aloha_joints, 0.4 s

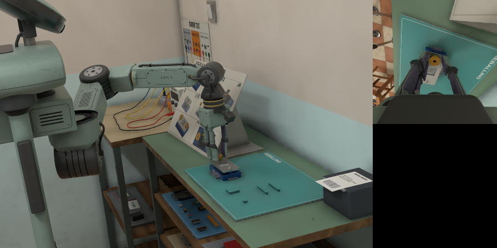R joints -76 108 83 111 -110 -89 -143, 655 135 60, 0 0 -100, 95 30 0, 32. Torso joints 582. Camera 111 -1446 638, 26 92 -27, 95 -30 -11
[-1.320, 1.893, 1.456, 1.932, -1.914, -1.560, -2.503, 0.27, 0.582]

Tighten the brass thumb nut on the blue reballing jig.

[-1.320, 1.894, 1.457, 1.933, -1.915, -1.559, -2.627, 0.27, 0.582]
